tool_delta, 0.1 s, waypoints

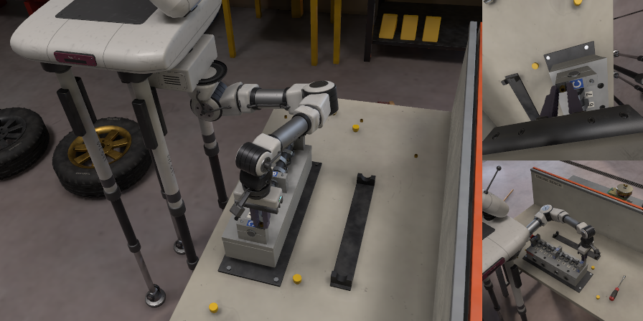R -55 984 824, 0 100 1, -93 0 37, 17. Base. Camera 1997, -7 68 73, 99 11 0

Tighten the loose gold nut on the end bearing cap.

R501499500500500432500 B501500500
